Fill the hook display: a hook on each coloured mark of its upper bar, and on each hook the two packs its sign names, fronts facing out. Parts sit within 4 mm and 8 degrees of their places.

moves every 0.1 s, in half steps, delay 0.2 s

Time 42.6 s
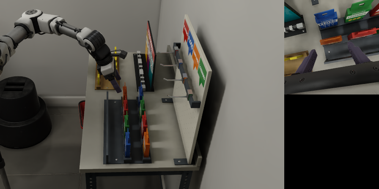C537 R494716544542591503507500400080e398672595

R519544501
R513532500
R506516500
hold
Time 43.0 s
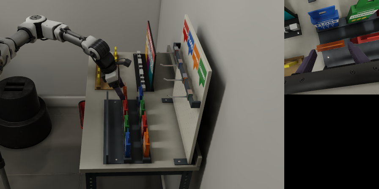C537 R498726544542591503507500400080e401678594

R500500500
R500500500500498500483
hold
hold
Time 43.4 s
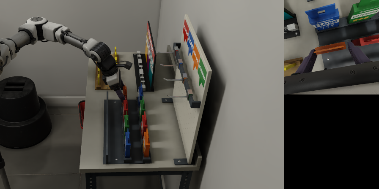C537 R499727544542591503508500400080e401678594

hold
hold
hold
R500498500
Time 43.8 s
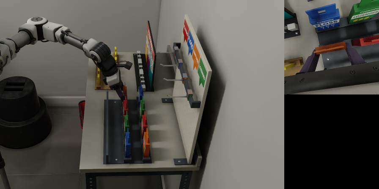C537 R499727544542591503508500400065e401678594

R500482500500502500497e502480499
R502460499
R502436499500500500500
R504420499
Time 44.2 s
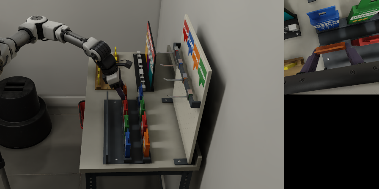C537 R499723544542591503507500400064e401675594

R506406500e513448494
R511400495e518442490
R521404479e533446484
R531416457e553452474
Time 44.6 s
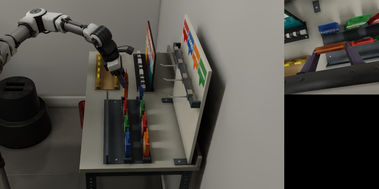C537 R501704543542591503508500400064e404665593

R542436437e567458466
R549458421e577464456
R553470413e584468446
R555474411e582472440
